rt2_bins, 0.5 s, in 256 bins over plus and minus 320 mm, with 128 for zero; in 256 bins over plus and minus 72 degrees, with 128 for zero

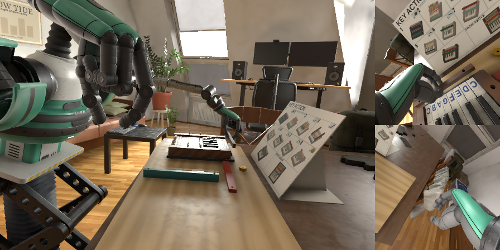R 421 -383 302, 1 0 -100, 100 -1 1, 21, tips 15 29 125, 24 65 126, 7 65 126, -10 40 66, -21 39 60. L 607 441 92, 5 1 -100, -100 -7 -5, 8, tips 15 -35 124, 23 -58 125, 6 -58 125, -10 -43 56, -22 -42 51. Base. Camera 545 -659 352, -12 97 -20, 99 14 5

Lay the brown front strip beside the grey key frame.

0 128 128 128 128 128 128 199 128 128 128 128 128 128 128 128 128 128 128 128 128 128 128 128 128 123 127 127 126 255 128 128 128 128 128 128 128 128 128 128 128 128 128 128 128 128 128 128
